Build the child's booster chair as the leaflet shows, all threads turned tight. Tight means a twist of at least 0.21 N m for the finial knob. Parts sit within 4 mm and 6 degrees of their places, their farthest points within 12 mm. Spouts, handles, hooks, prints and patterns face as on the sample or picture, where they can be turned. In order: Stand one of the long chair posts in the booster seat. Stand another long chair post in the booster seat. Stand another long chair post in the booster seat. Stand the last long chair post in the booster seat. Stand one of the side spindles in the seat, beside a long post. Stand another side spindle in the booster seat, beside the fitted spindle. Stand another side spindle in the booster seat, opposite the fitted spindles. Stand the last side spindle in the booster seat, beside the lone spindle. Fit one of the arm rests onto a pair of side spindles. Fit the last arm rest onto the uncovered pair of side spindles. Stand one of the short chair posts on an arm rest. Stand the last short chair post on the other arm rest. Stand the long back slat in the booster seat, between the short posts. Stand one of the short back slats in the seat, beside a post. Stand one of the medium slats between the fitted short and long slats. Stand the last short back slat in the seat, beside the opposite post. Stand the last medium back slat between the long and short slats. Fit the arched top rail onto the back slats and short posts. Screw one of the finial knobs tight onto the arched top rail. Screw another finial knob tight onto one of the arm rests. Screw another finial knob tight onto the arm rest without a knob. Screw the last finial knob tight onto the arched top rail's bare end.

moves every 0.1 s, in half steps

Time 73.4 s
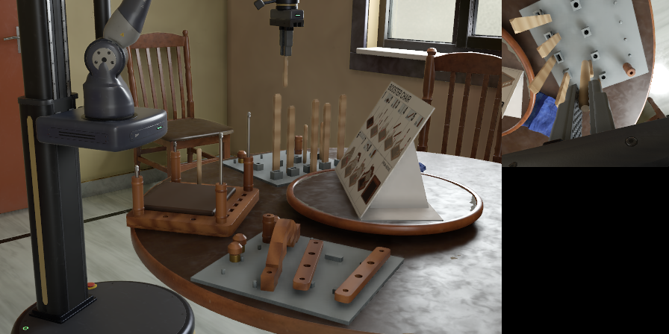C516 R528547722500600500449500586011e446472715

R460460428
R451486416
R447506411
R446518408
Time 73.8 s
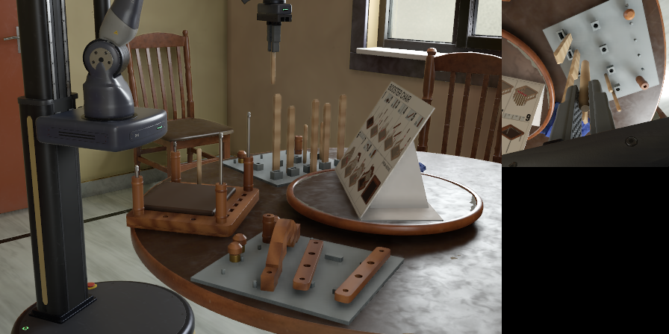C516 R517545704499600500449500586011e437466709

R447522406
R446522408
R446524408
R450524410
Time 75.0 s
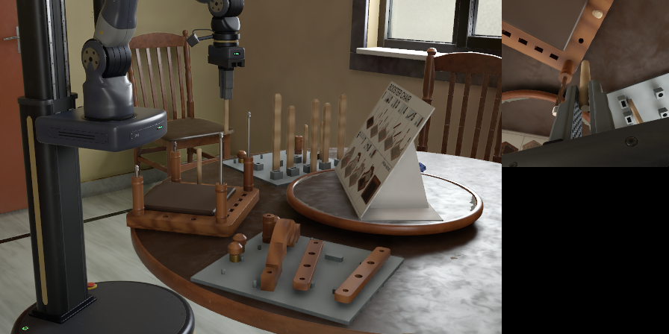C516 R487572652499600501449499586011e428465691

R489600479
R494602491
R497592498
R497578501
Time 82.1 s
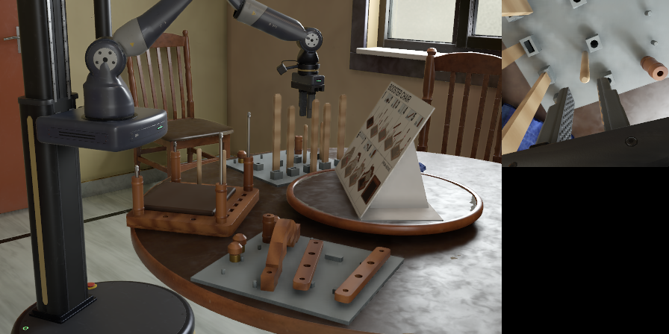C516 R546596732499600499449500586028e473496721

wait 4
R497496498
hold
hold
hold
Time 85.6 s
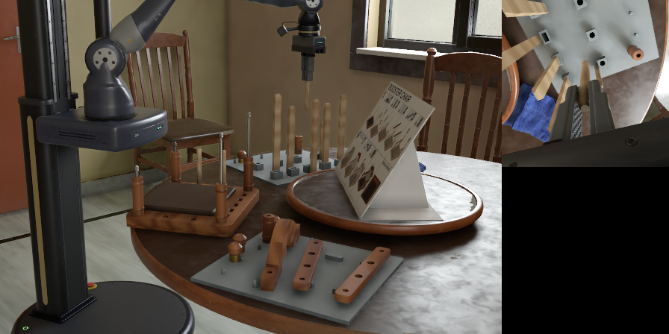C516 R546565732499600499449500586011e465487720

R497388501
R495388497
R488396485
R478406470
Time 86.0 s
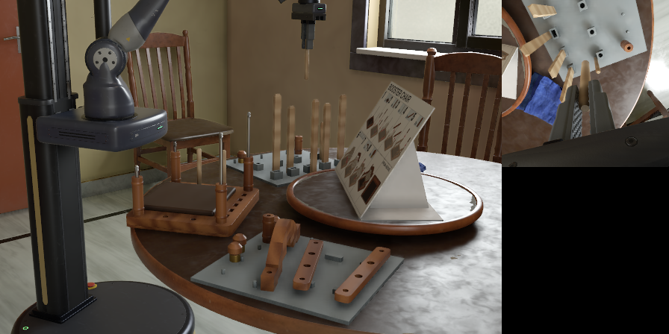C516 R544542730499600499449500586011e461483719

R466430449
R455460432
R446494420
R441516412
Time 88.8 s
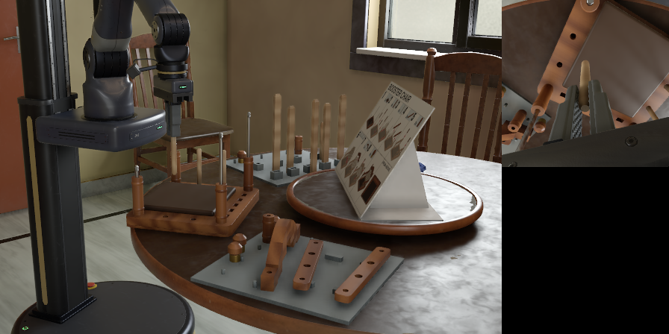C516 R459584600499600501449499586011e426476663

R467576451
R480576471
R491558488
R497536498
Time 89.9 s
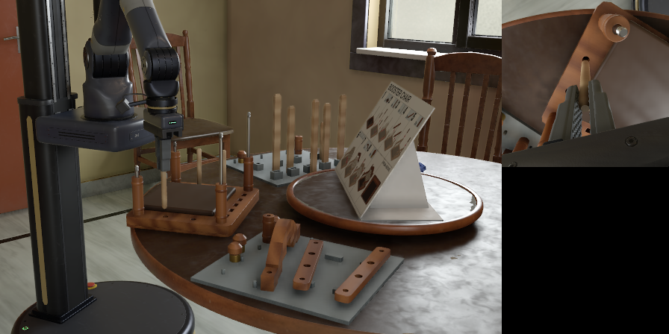C516 R455600595499600500449499586011e428486652

R502500504
hold
R499498502
hold
R499500502
R499510502
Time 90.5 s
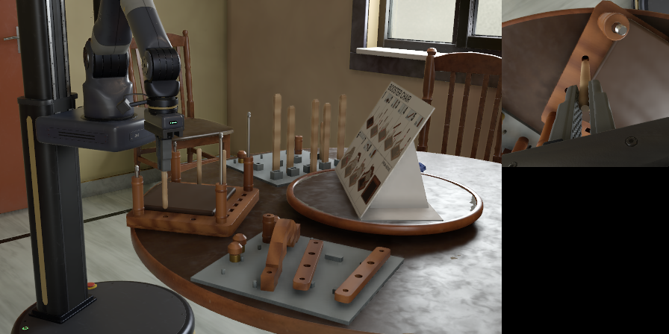C516 R455600595499600500449499586011e428486652

R499520502
R497522501
R497518501
R499516502
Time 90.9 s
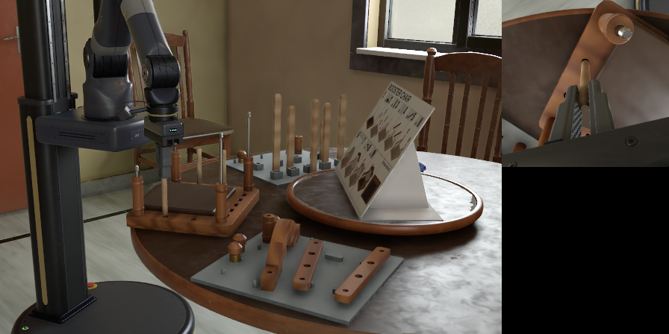C516 R455604595499600500449499586011e429488650

R499516502
R500520500
R499524502
R499528502
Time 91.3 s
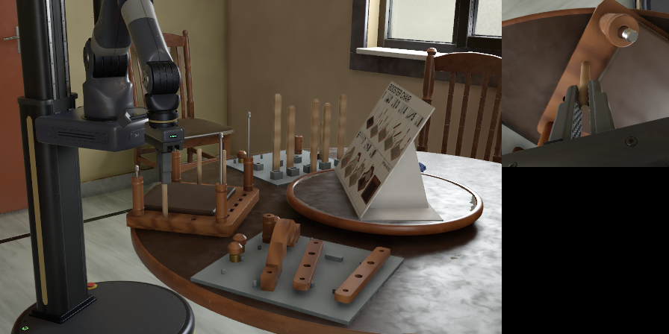C516 R455608595499600500449500586011e429490649

R499528502
R499520502
hold
hold
R499506502
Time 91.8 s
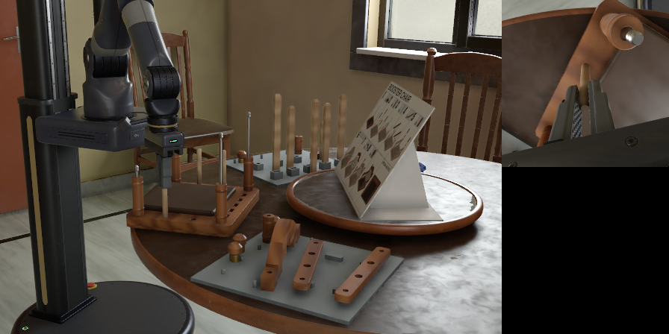C516 R455610595499600500449500586011e430491648

R499500502500500500511
R499498502
hold
hold
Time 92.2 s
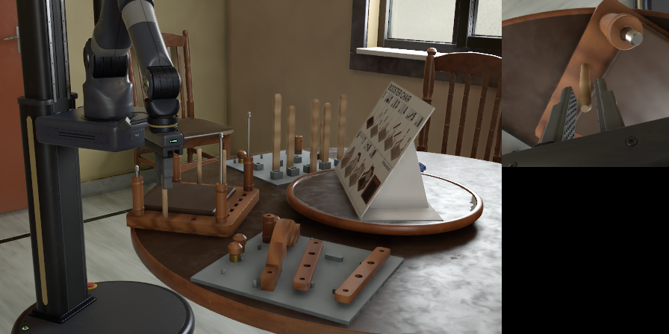C516 R455610595499600500449499586022e430491648

hold
hold
R499482502
R499464502
R501442503
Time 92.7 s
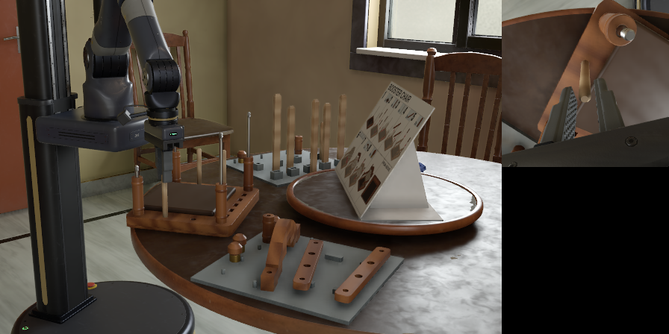C516 R455605595499600500449499586022e429489649

R503426507500500500506
R511412516
R521410531
R534418551
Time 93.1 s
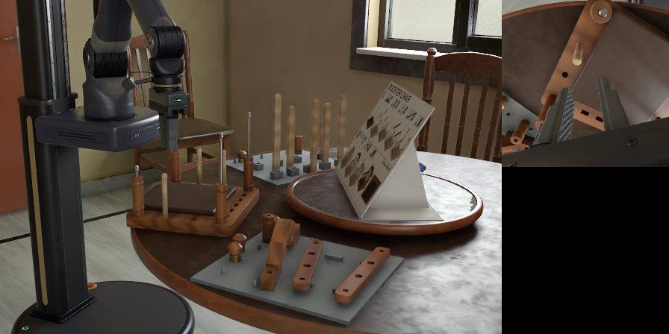C516 R459586600499600500449500586028e427480659

R545434568
R555454578
R558472585
R559482588
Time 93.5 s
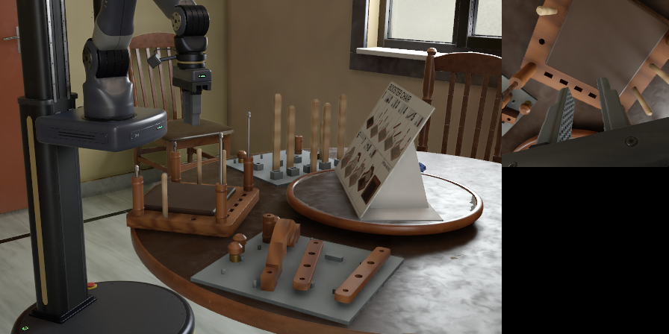C516 R471577617499600500449500586028e428472671

R559484588
R560484589
R560484589
R560484586
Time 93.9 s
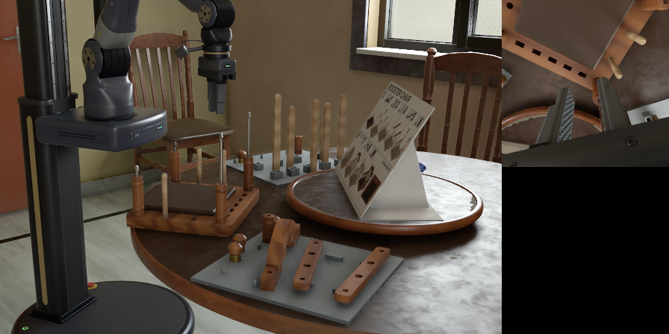C516 R484574636499600499449500586028e431469681

R560486586
R560484586
R559484588
R559484588
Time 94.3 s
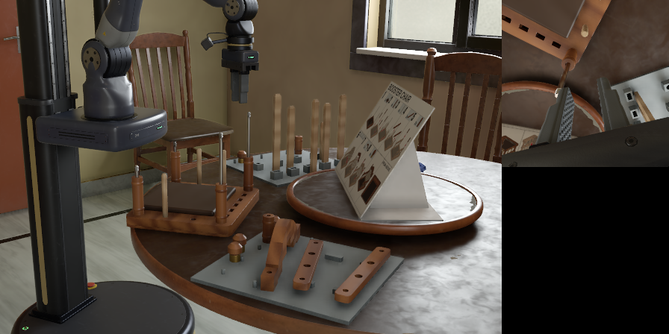C516 R498571655499600499449500586028e435468690

R560486586
R560486586
R559486588
R559484588
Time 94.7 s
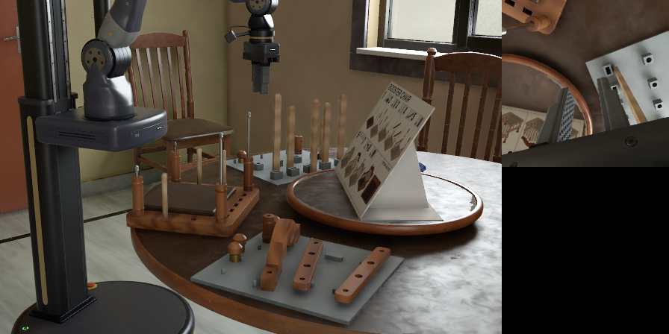C516 R511568674499600499449500586028e440469696

R557484587
R558484585
R560484586
R559484588
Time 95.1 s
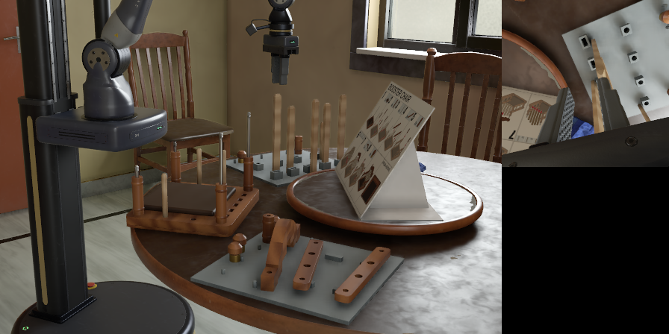C516 R524564693499600499449500586028e447472703

R558484585
R558484585
R558486585
R558486585
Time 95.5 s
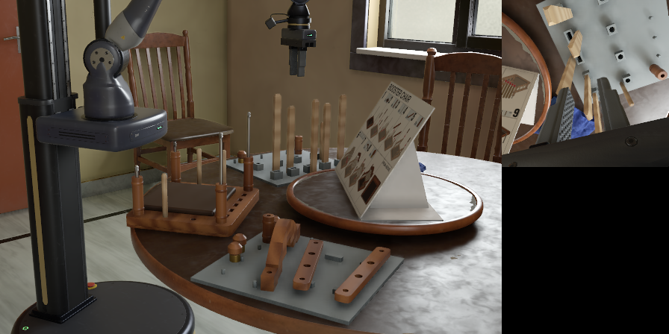C516 R538561712499600499449500586028e456478710

R557484587
R559486588
R558492585501500498500
R556508581
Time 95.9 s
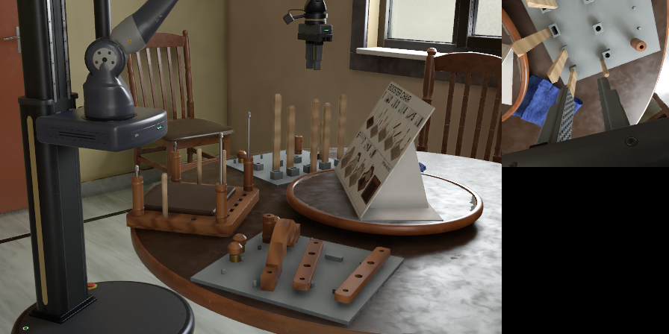C516 R551559731499600499449500586028e467489719

R550526575
R539556559
R529580541
R514594523
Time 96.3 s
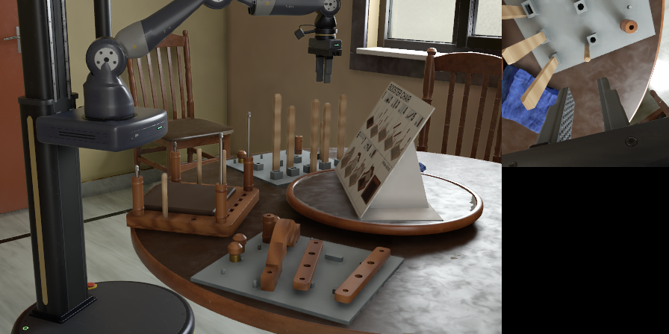C516 R559573743499600499449500586028e477503726

R505598508
R498592499
R498580499
R498556499
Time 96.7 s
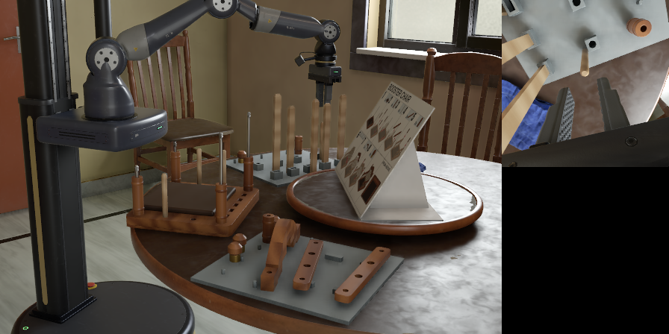C516 R560593743499600499449500586028e480510727

R498536499
R497516498
hold
hold
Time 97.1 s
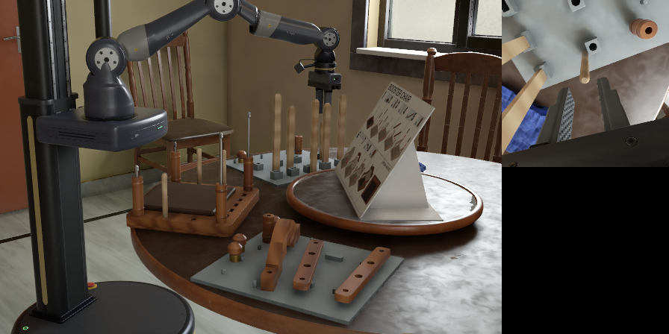C516 R560596743499600499449500586028e481512727

hold
hold
R497496498
hold
hold
R497498498
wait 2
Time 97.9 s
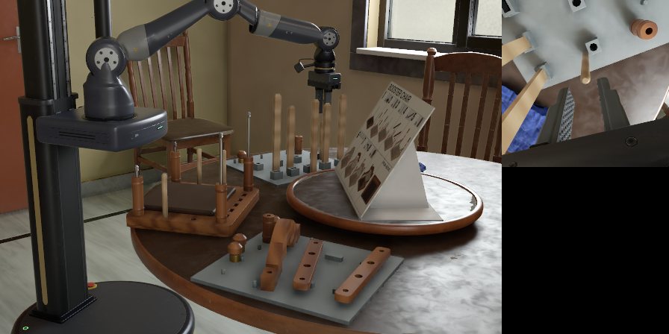C516 R559596743499600499449500586028e481511727

R498516499
R498534499
R497548498
R496548500
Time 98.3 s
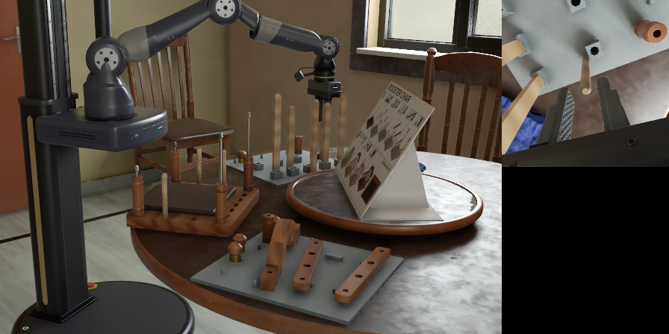C516 R559604743499600499449500586028e482514727

R496542500
R498532499
R498518499
hold
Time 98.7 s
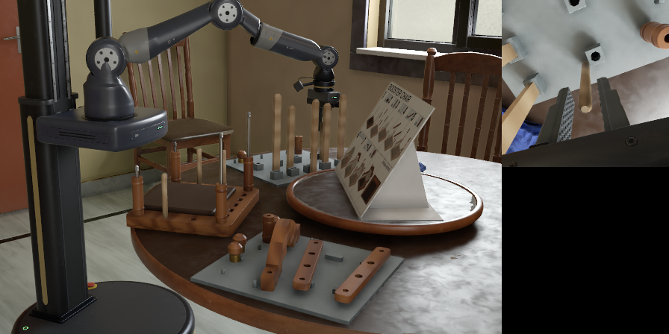C516 R559610743499600499449500586028e483518727

hold
R498496499500500500472
hold
R498498499
hold
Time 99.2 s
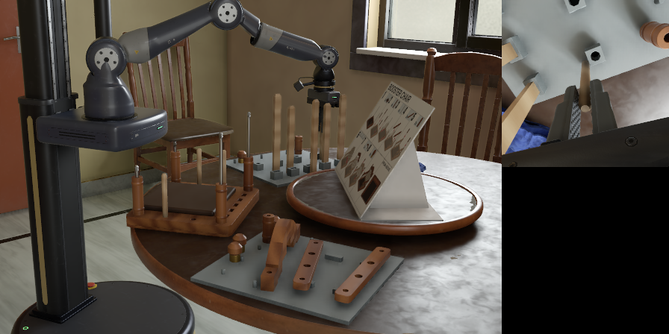C516 R559610743499600499449500586011e484518727

hold
hold
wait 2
R498482499
R498462499
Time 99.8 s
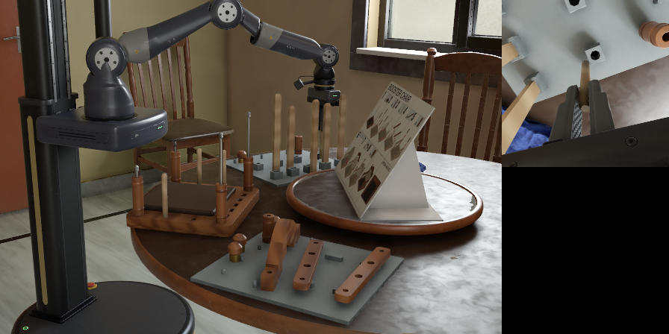C516 R559608743499600499449500586010e483518727

R498440499
R496424500
R496408500
R497396498
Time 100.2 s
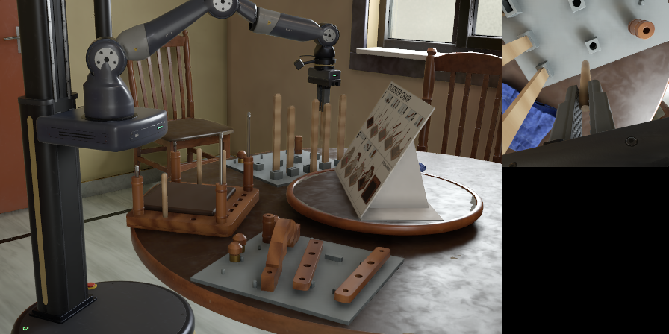C516 R559590743500600499449500586010e480510727

R498390496
R494392491
R486396477
R475406461
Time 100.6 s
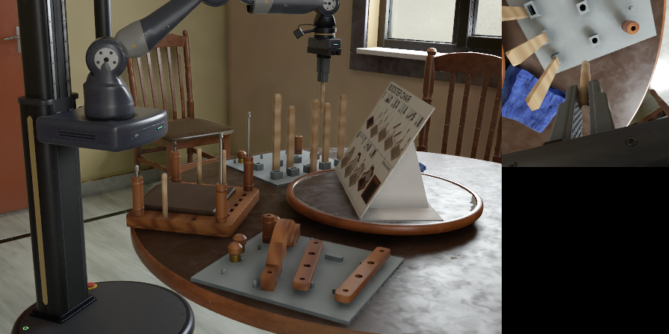C516 R558568740499600499449500586010e476502725

R463422442
R455442428
R450460413
R446476408
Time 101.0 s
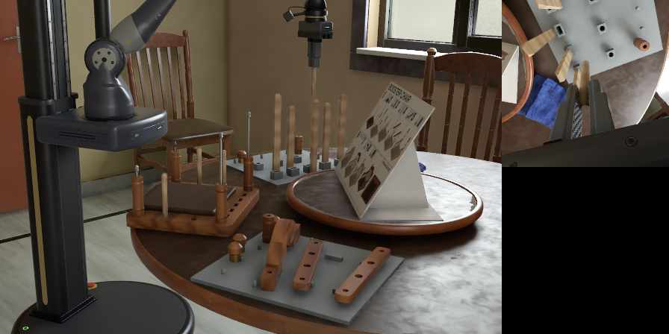C516 R548557723499600500449500586010e466488717

R444484407
R445486405
R445486405
R443486406
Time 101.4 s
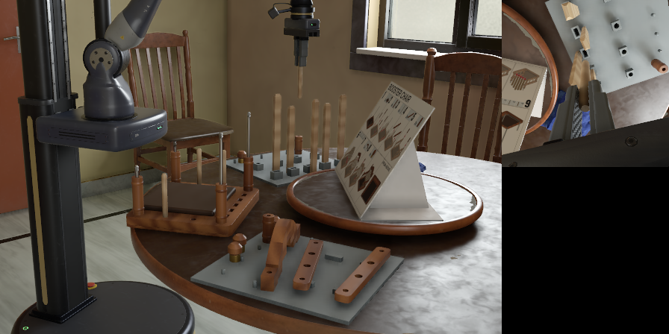C516 R536554703499600500449500586010e456478708

R443486406
R444486407
R447486406
R445486405
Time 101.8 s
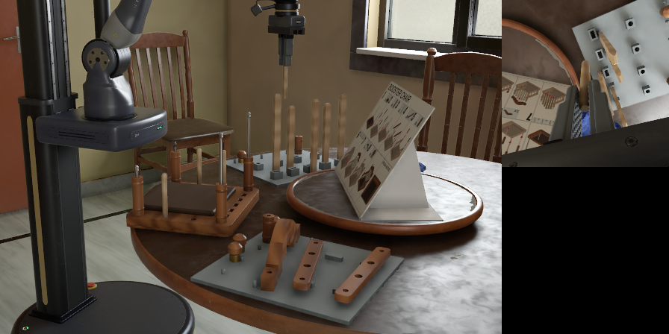C516 R525551683499600500449500586010e446472701

R444488404
R444488407
R444486407
R445486405
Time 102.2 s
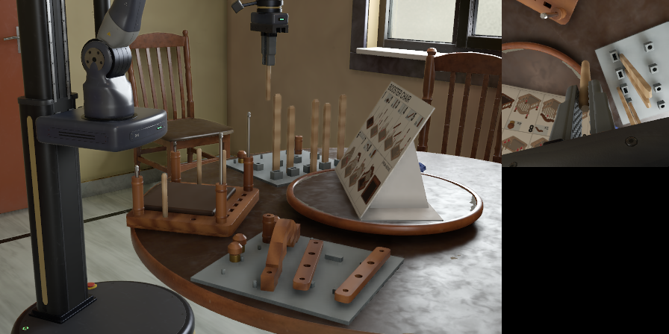C516 R513549662499600500449500586010e439469695

R446488408
R444488407
R444488407
R446486408
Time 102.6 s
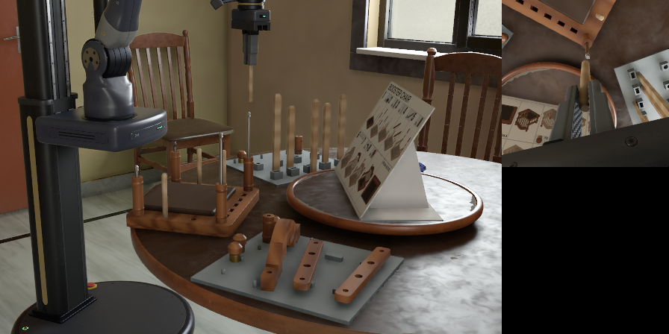C516 R501546642499600500449500586010e434468689

R445488405
R444488407
R446488408
R446488408
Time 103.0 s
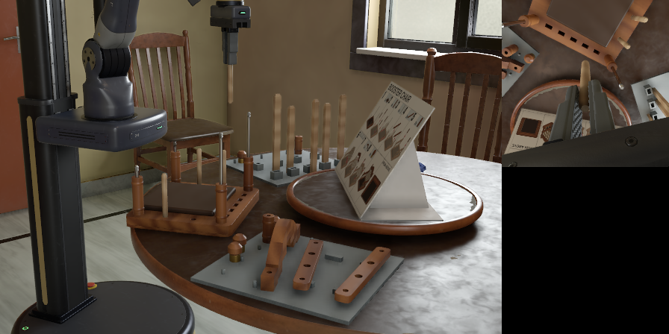C516 R490544622499600500449499586010e431469681

R444488407
R448490409
R447500411
R447518414
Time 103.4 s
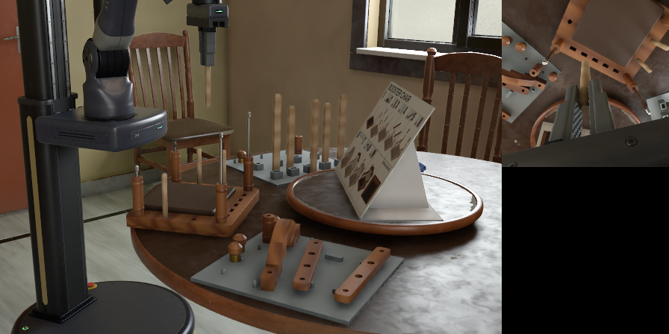C516 R478543602500600500449499586010e429473671

R456544426
R466566441
R478588463
R489598484
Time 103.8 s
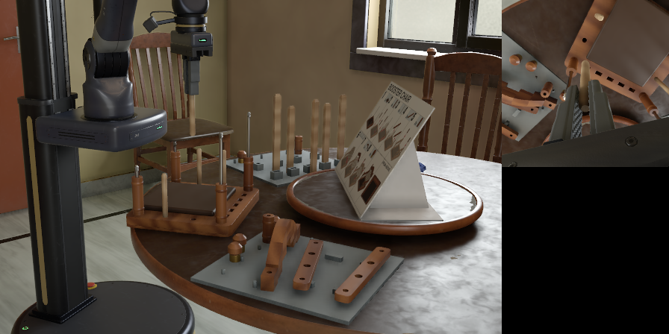C516 R472559591499600501449499586010e429479661

R496604495
R498604499
R499606502
R499604502
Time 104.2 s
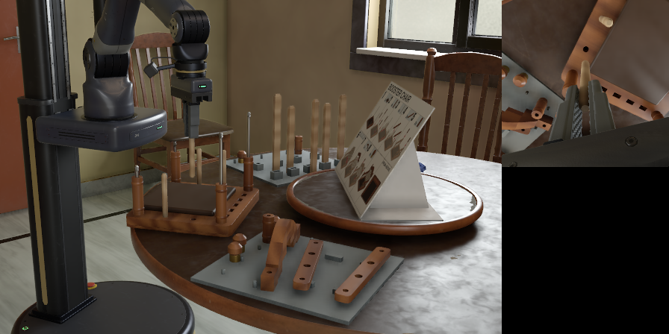C516 R471583590499600500449499586010e432485655

R499594502
R499580502
R499558502
R499536502
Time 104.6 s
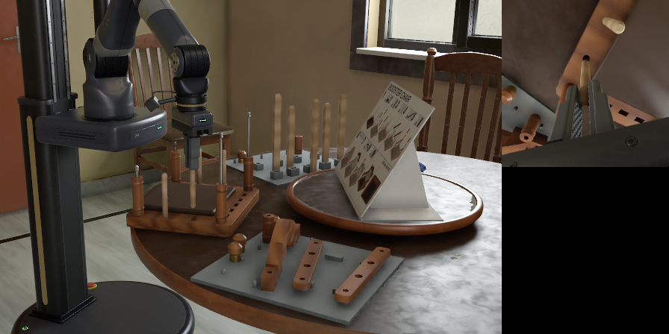C516 R472599590499600500449500586010e436492650

R499516502
hold
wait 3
R499498502
R501498503
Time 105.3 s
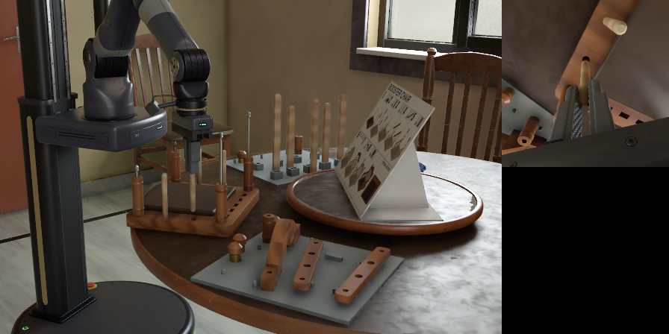C516 R472600590499600500449500586010e436493649

hold
hold
hold
R499510502
R499520502
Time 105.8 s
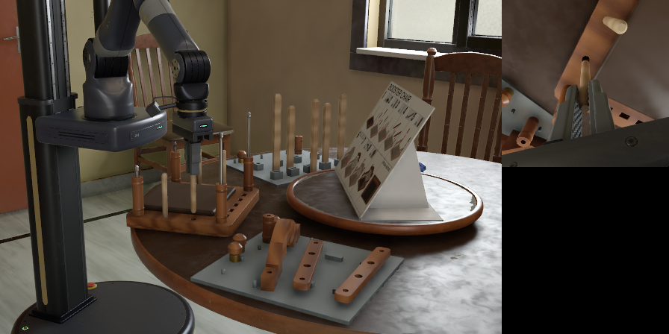C516 R472601591499600500449500586010e436493649

R496522502
R496518502
R499516502
R500516500
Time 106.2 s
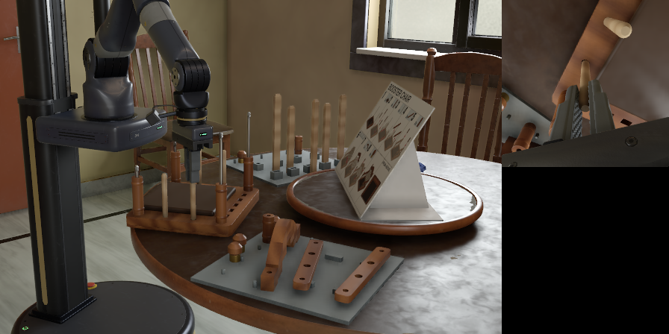C516 R472606591499600500449500586010e437495648

R500520500
R499524502
R499528502
R499528502
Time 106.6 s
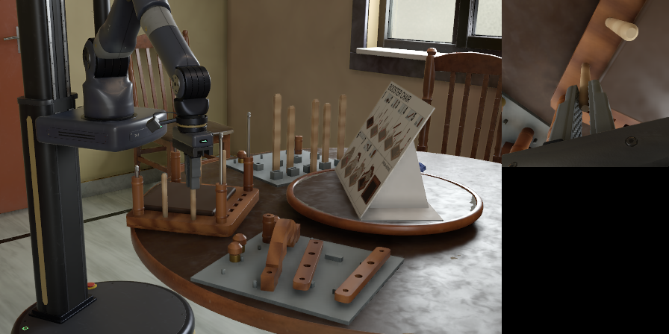C516 R472610591499600500449500586010e438497647

hold
hold
R499506502
R499500502500500500511
R499498502
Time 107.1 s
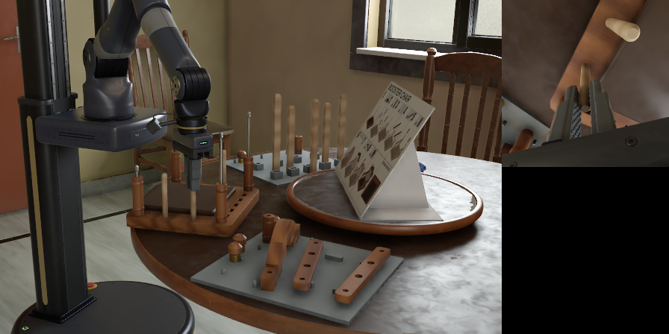C516 R472610591499600500449499586017e438498646

hold
hold
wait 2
R499486502
R499470502
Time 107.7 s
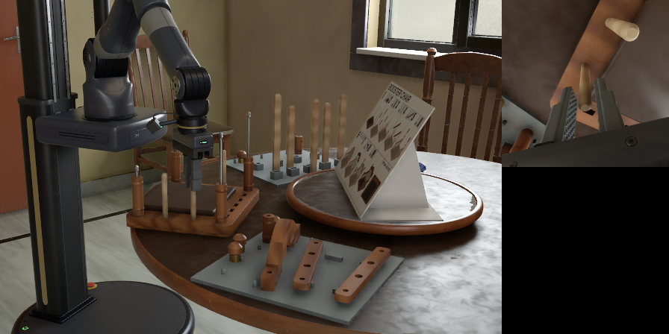C516 R472609591499600500449499586021e438497647

R497454501
R497444501
R499440502
R499442502
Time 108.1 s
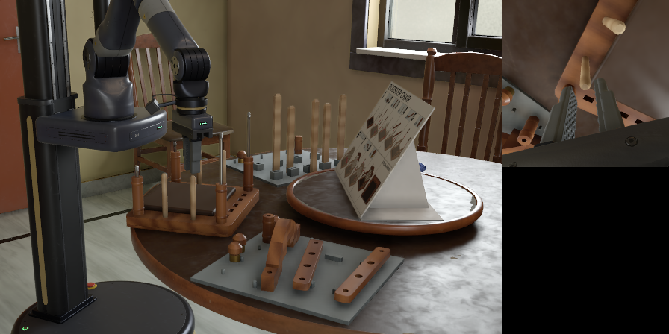C516 R472598591499600500449500586021e436491650

R500454500
R500472500
R499488502
R499496502
